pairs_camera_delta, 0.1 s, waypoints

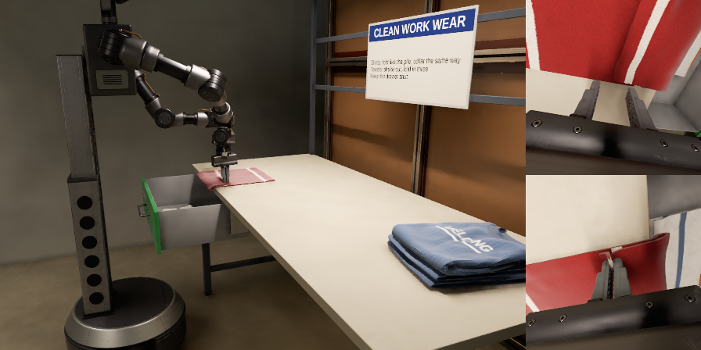R -170 24 1937, 6 96 26, -93 14 -33, 5. L -208 -89 2177, -6 97 22, -94 2 -35, 40. Base. Camera 1340, -1 -97 -24

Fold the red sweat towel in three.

R: position x=+0 y=+2 z=+0 rotation rx=-0.1 ry=+0.0 rz=+0.2 grip=-5 | L: position x=+0 y=+0 z=+0 rotation rx=+0.0 ry=+0.0 rz=+0.1 | base forward=+0 left=+0 turn_left=+0.0
